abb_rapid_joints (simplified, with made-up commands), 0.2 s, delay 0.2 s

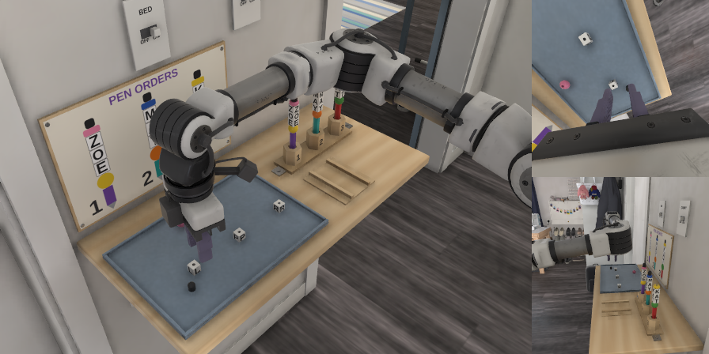R joints 4 97 -84 97 -81 95 19, 608 371 80, -1 -1 -100, -96 27 0, 29. Torso joints 557. Camera 170 684 670, 52 -56 -65, -73 -68 -1
MoveAbsJ [3.7,97.5,-84.2,96.8,-81.5,95.1,19.5], v10, fine, tool0;
g_MoveTo 28.6;
Set_torso [557.3];

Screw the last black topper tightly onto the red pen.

MoveAbsJ [-0.7,95.0,-84.6,93.8,-84.6,94.7,6.3], v100, fine, tool0;
Set_torso [559.3];
